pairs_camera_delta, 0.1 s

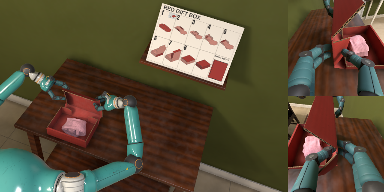R -260 39 1668, -80 3 59, 36 -77 53, 0, tips 0 -6 144, 12 7 146, -12 7 146. L -434 -5 1700, 77 56 32, -35 78 -52, 25, tips 0 22 144, 12 -19 146, -12 -20 146. Base. Camera 1455, 13 -66 -74

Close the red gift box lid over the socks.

R: position x=-2 y=+0 z=+0 rotation rx=+0.1 ry=-0.1 rz=-0.1 thumb thumb_x=+0 thumb_y=+27 thumb_z=-18 index index_x=+0 index_y=-23 index_z=-13 middle middle_x=+0 middle_y=-24 middle_z=-13 | L: position x=+5 y=+0 z=+1 rotation rx=+0.1 ry=+0.0 rz=-0.3 grip=-6 thumb thumb_x=+0 thumb_y=-3 thumb_z=+0 index index_x=+0 index_y=+3 index_z=-1 middle middle_x=+0 middle_y=+3 middle_z=-1 | base forward=+0 left=+0 turn_left=+0.0
